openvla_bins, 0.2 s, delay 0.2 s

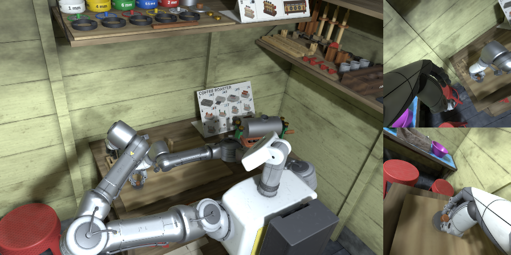R -269 275 1548, -6 81 59, -100 -6 -2, 14, tips 16 34 134, 26 65 135, 7 63 135, -11 44 66. L -281 127 1210, -6 81 58, 49 53 -69, 40, tips 14 -23 134, 25 -79 135, 7 -79 135, -11 -44 71. Base. Camera 1202, 7 -81 -58

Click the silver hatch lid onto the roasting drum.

164 107 136 131 131 125 0 128 129 128 128 127 127 128 128 128 128 128 126 128 128 128 128 128 128 97 128 128 128 128 128 128 128 128 128 128 128 128 128 128 128
